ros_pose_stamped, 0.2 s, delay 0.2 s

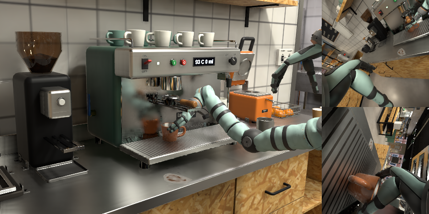R 620 -499 1023, 79 -1 -62, 0 100 -1, 81, tips 13 -11 103, 18 89 104, 4 89 106. L 276 -54 1255, 0 0 -100, -100 0 0, 81, tips 13 10 103, 18 -89 104, 3 -89 105. Camera 509 802 1371, 12 -97 -20, -99 -12 2
right_pose: {position: {x: 0.6202, y: -0.4987, z: 1.0226}, orientation: {x: 0.000, y: 0.899, z: -0.003, w: 0.438}}
right_gripper: {position: 0.0806}
right_thumb: {thumb_x: 0.0128, thumb_y: -0.0106, thumb_z: 0.1029}
right_index: {index_x: 0.0176, index_y: 0.0891, index_z: 0.1042}
right_middle: {middle_x: 0.0036, middle_y: 0.0894, middle_z: 0.1056}
left_pose: {position: {x: 0.2760, y: -0.0539, z: 1.2551}, orientation: {x: 0.708, y: -0.706, z: 0.000, w: 0.002}}
left_gripper: {position: 0.0806}
left_thumb: {thumb_x: 0.0127, thumb_y: 0.0103, thumb_z: 0.1033}
left_index: {index_x: 0.0178, index_y: -0.0890, index_z: 0.1043}
left_middle: {middle_x: 0.0034, middle_y: -0.0895, middle_z: 0.1053}

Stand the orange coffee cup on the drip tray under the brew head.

right_pose: {position: {x: 0.5731, y: -0.5021, z: 1.0330}, orientation: {x: 0.003, y: 0.899, z: -0.005, w: 0.438}}
right_thumb: {thumb_x: 0.0129, thumb_y: -0.0106, thumb_z: 0.1029}
right_index: {index_x: 0.0177, index_y: 0.0883, index_z: 0.1043}
right_middle: {middle_x: 0.0037, middle_y: 0.0892, middle_z: 0.1054}
left_pose: {position: {x: 0.2757, y: -0.0540, z: 1.2552}, orientation: {x: 0.708, y: -0.706, z: 0.001, w: 0.002}}
